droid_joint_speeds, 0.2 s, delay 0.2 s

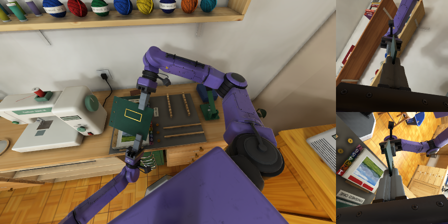R joints 83 48 106 96 -14 -110 51, 443 -105 1030, -42 57 -71, -42 57 71, 4. L joints 27 33 95 102 69 -76 -92, 369 -39 933, 42 -57 71, 42 -57 -71, 3. Torso joints 718. Base. Head -31 54. Camera 113 -38 1424, 50 -31 -81, -52 -85 0

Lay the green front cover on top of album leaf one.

[0.07, 0.01, -0.01, -0.07, 0.10, -0.10, 0.03, 0.68, 0.00, 0.00, 0.00, 0.00, 0.00, -0.01, 0.00, 1.00, 0.000, 0.000, 0.000, 0.00, 0.00, 0.00]
